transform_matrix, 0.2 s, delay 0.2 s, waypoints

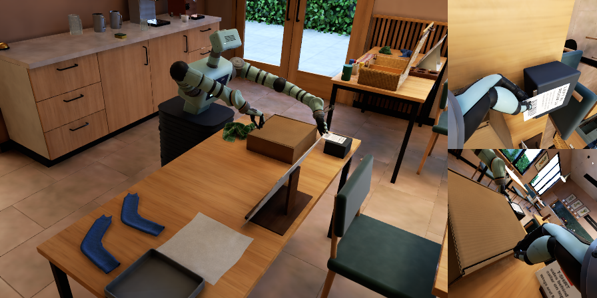R 551 -214 162, 18 11 -98, 85 49 21, 0, tips 12 36 104, 18 42 105, 3 43 105. L 811 93 76, 64 -77 0, 0 0 100, 0, tips 13 -34 105, 18 -43 106, 3 -43 105. Base. Camera 1295 -1673 968, -47 73 -50, 83 56 2
right matrix: -0.500 0.847 0.180 0.551 0.866 0.489 0.105 -0.214 0.001 0.208 -0.978 0.162; gripper: 0.000; thumb: 0.012 0.036 0.104; index: 0.018 0.042 0.105; middle: 0.003 0.043 0.105
left matrix: 0.770 -0.001 0.638 0.811 0.638 0.004 -0.770 0.093 -0.002 1.000 0.004 0.076; gripper: 0.000; thumb: 0.013 -0.034 0.105; index: 0.018 -0.043 0.106; middle: 0.003 -0.043 0.105
base: 0.000 0.000 0.000

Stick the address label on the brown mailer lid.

right thumb: 0.013 0.039 0.103; index: 0.018 0.040 0.105; middle: 0.003 0.042 0.105
left matrix: 0.770 -0.001 0.638 0.812 0.638 0.004 -0.770 0.094 -0.002 1.000 0.004 0.076; thumb: 0.018 -0.066 0.085; index: 0.015 -0.018 0.091; middle: 0.004 -0.032 0.099
base: 0.000 0.001 0.000
